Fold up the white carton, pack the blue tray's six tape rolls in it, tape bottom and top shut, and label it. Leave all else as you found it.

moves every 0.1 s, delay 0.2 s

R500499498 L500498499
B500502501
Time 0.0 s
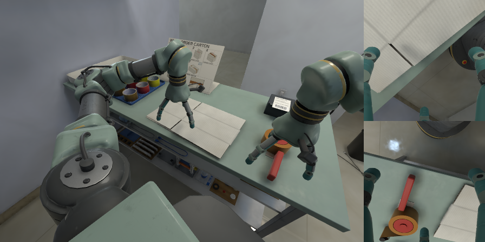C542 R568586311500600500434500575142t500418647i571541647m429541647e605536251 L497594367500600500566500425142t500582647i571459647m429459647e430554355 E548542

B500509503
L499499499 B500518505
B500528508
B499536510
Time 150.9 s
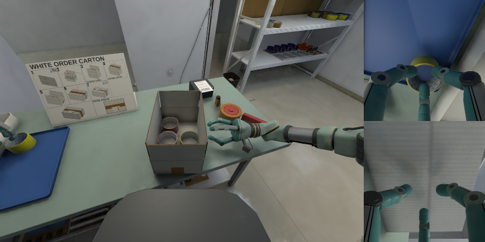C546 R531609345400500501501413550044t500470647i526515646m474515647e620569294 L329610336501600500459500409027t500522647i519490646m481489647e364556275 E500546

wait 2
L503497499
hold
L503497499
hold
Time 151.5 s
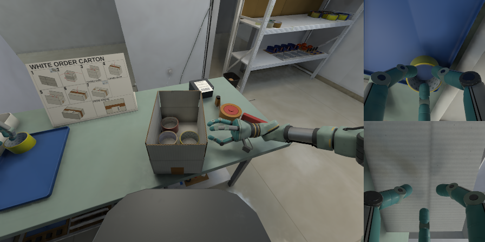C546 R531609345400500501501413550044t500470647i526515646m474515647e620569294 L329609336500600500459500409027t500522647i519490646m481489647e364556275 E500546

hold
L503509497
L504520496t500499500m501500500
L504528495t500495498i495503498m506503497
L503528496t500499500i499500500m502501500
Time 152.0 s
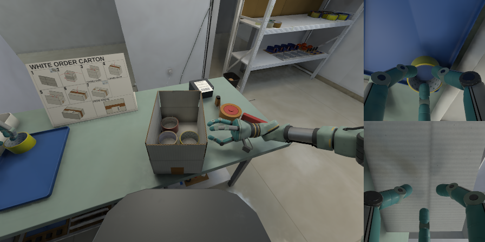C546 R531609345400500501501413550044t500470647i526515646m474515647e620569294 L330611336500600500459500409027t500522647i519490646m481489647e364556274 E500546

L502525497t500495498i494503497m506504497
L502521498t500499501i499500501m500500501
L502513499t500497501i498501501m502501501
L502506499t500498501
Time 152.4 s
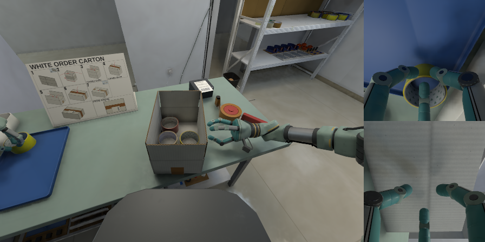C546 R531609345400500501501413550044t500470647i526515646m474515647e620569294 L331621335500600500459500409018t500517645i514492645m486492645e364561273 E500546

Lt500496500i497502501m503502501
Lt500495500i496502500m504502500
Lt500495500i496502500m504503500
Lt500499500i498501499m502501499
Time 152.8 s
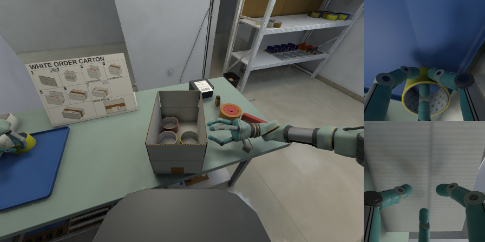C546 R531609345400500501501413550044t500470647i526515646m474515647e620569294 L331623335500600500459500409014t500514646i514492647m487492647e364562273 E500546

Lt500489494i486508491m515509491
Lt500486492i482511488m519511488
Lt500489494i487507492m515509491
L501496499t500488494i485506492m518511488
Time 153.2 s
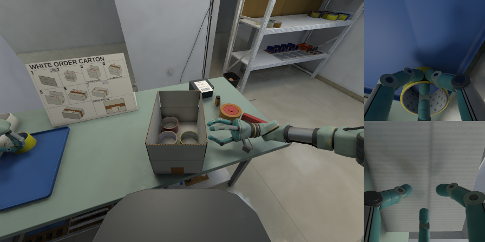C546 R531609345400500501501413550044t500470647i526515646m474515647e620569294 L331623335500600500459500409001t500508645i507497643m491495645e364562273 E500546

L501485499t500487493i484506491m519512487
L503471499t500487492m519512486
L510452500500503500500
L521439501500506500500t500489493i486504491m518512487
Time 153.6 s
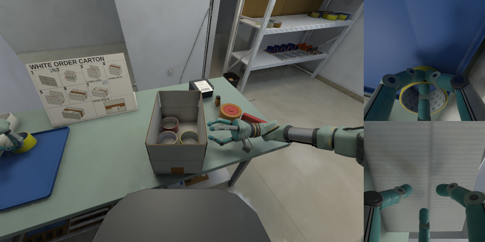C546 R531609345400500501501413550044t500470647i526515646m474515647e620569294 L331620335500600500459500409000t500508645i506498644m491495645e364561272 E500546

L538436504500512500500
L552441505500517500500
L563448507500521500500t500487492i484505490m520513485
L568452507500523500500t500485491i482506488m522514483
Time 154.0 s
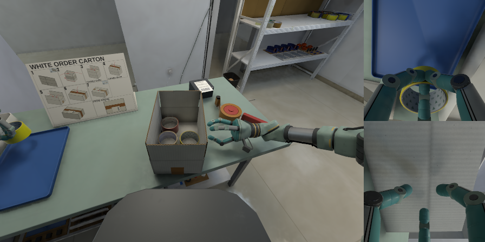C546 R531609345400500501501413550044t500470647i526515646m474515647e620569294 L340601337500600500449500414000t500508645i506498644m491495645e362553270 E500546

Re498501502 L571455508500523499500i481506488e504478509
L573458509500523499500i481505488m522515483e507474513
L575462509500522499500e510474519
L576465509500522500500e513475523
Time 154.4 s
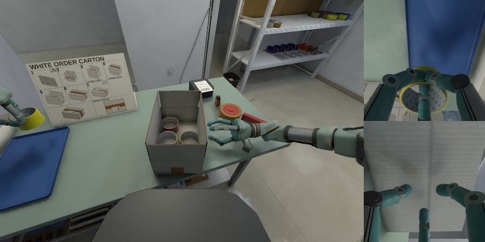C546 R531609345400500501501413550044t500470647i526515646m474515647e620569294 L362587339500600500429500429000t500508645i506498643m491495645e362547271 E500546

L578468509500521500500e516476526
L578470509500521500500e520478532
L579472509500521499500
L579474509499521499500t500486492i481504489
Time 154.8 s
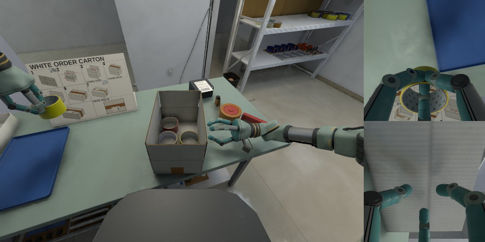C546 R531609345400500501501413550044t500470647i526515646m474515647e620569294 L386576343499600500415500448000t500508645i506498643m491495645e366539278 E500546

L579477509500520499500
L580480509500520500500
L581486509500519500500t499487492i481503489m520515484
L582490510500519500500
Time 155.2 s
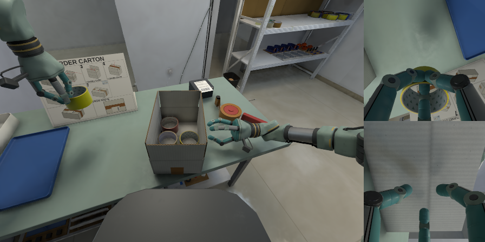C546 R531609345400500501501413550044t500470647i526515646m474515647e620569294 L411569346500600500405500469000t500507645i506498644m491495645e375534290 E500546

L582494510500518499500t499488493i483502490m519514485
L582497510500518499500
L582498510500518499500
L582499510500518499500
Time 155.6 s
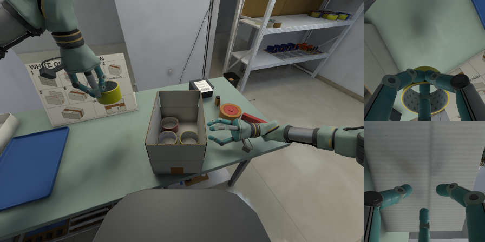C546 R531609345400500501501413550044t500470647i526515646m474515647e620569294 L438567349500600500401500489000t500508645i506497644m491495645e389531303 E500546

L582499510501517499500
L582500509501516499500
L582500509501515500500t499488493i483501491
L582501509500515500500
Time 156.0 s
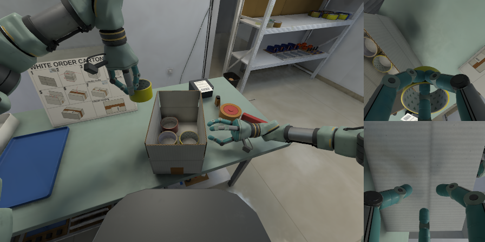C546 R531609345400500501501413550044t500470647i526515646m474515647e620569294 L464567353500600500400500508000t500508645i506497644m491495645e409529315 E500546

L582501509500514500500e578499520
L577501509501514499500
L556500506501510499500
hold
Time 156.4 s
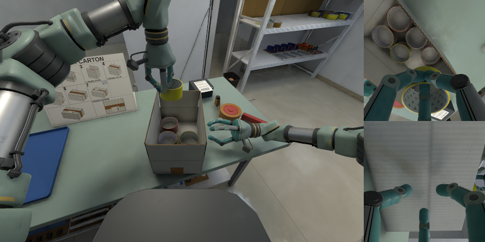C546 R531609345400500501501413550044t500470647i526515646m474515647e620569294 L490568356500600499403500524000t500508645i506497644m491495646e432528322 E500546

L509499500t499489494i484501492
hold
hold
hold
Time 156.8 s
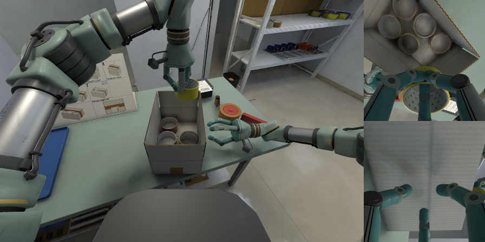C546 R530609345400500501501413550044t500470647i526515646m474515647e619569294 L498568357500600500404500529000t500508645i506497644m491495646e439528322 E500546

Lt499489494i485500492m519514485
Lt499490494m518514486
L498499498t499490494i486499493
Lt499490494
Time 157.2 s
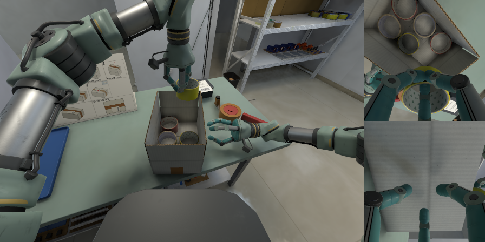C546 R531609345400499501501413550044t500470647i526515646m474515647e619569294 L498568357500600500404500529000t500508645i506497644m491495646e440528322 E500546

Lt499490494
Lt499491494
Lt499490495
Lt499490494
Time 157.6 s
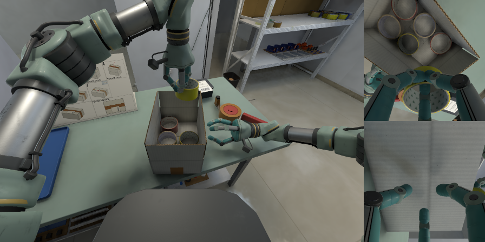C546 R531609345400500501501413550044t500470647i526515646m474515647e619569294 L498568357500600500404500529000t500508645i506497644m491496646e439528322 E500546

Lt499489494i485500492m522515482
L498509497501500499500t499489493m520514484
L497529496502499498500t499489493
L496548496502498497500t499489494
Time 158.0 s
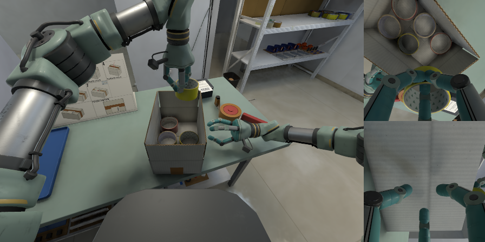C546 R531609345400500501501413550044t500470647i526515646m474515647e619569294 L498568357500600500404500529000t500508645i506497644m491496645e439529322 E500546

L497560497t499489494m521514484
L499560499t499488494i484500492m522515482
L503553501t499488494m522515483
L506545503t498489493i485500492m521515483
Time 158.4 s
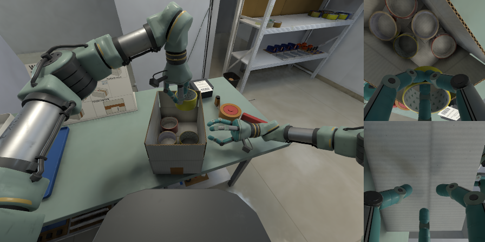C546 R531609345400500501501413550044t500470647i526515646m474515647e620569294 L498585356503600502404502527000t500508645i506497644m491496645e435542324 E500546

L507540505t498490494i486499493m520514484
L507537505t498491495i487498494m519513485
L505535504t498492495i488498494
L504531503t498491495e508527499
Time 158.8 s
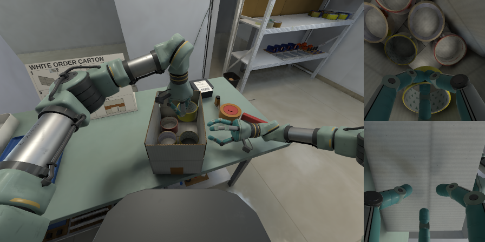C546 R531609345400500501501413550044t500470647i526515646m474515647e619569294 L500600358503600502404502527000t500508645i506497644m490496646e436552325 E500546

L501528502t498491495
L500525500t498490494i486499493m521514483
L499523499t498490494m522515483
L499523498t498490494m521515483
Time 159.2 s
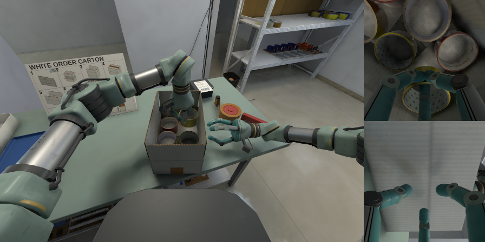C546 R531609345400500501501413550044t500470647i526515646m474515647e619569294 L501610359503600502404502527001t500508645i506497644m491495645e438560324 E500546

L499522499t498489494i485500493
L499522499t498489494m522515483
L499520499t498489494
L499516498t499495497i493501496m512508492
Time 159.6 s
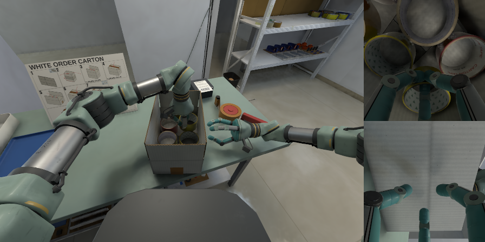C546 R531609345400500501501413550044t500470647i526515646m474515647e619569294 L501617359503600502404502527000t500508645i506497644m491495645e438565324 E500546

Lt500500499i500500499m501500500
L499503499t500501500i501499500m499499500
Lt500502500i502498500m498499500
Lt500502500i502498500m498499499
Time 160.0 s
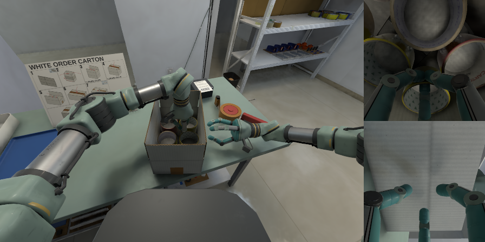C546 R531609345400500501501413550044t500470647i526515646m474515647e620569294 L501622359503600502404502527004t500509645i507497644m489494646e438568323 E500546

Lt500502500
hold
Li502498501
L499492498t500508501i509494502m495497501
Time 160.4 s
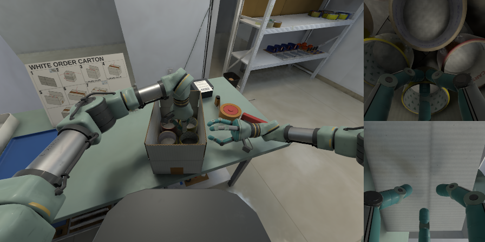C546 R531609345400500501501413550044t500470647i526515646m474515647e620569294 L501622359503600502404502527007t500511645i508496643m488493645e438568323 E500546

L499480498t500509501i513492503m494496501
L499465496t500508501i514491503
L497451493i508495502
L496441489t500502500i501500500
